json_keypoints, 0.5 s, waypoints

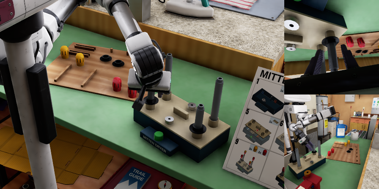R 513 -233 124, 57 21 -80, -34 94 0, 44. Base. Camera -363 -627 768, 75 36 -56, 45 -90 2
{"arm": {"points": [445.2, -258.0, 219.8, 524.1, -263.4, 124.1, 502.7, -203.3, 124.3]}, "base": [0.0, 0.0, 0.000]}

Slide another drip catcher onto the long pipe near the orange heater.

{"arm": {"points": [479.3, -219.2, 275.7, 557.9, -224.5, 179.8, 536.5, -164.4, 180.1]}, "base": [-0.5, 0.0, 0.000]}
